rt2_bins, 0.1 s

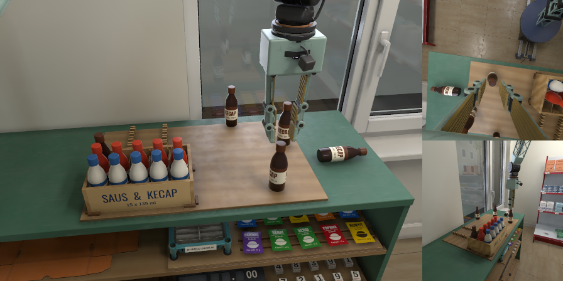R 633 -496 192, 0 0 -100, 0 100 0, 42. Base. Camera -77 -256 647, 83 -7 -55, -10 -99 -2

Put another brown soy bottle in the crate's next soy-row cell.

0 128 128 121 128 128 128 195 128 128 128
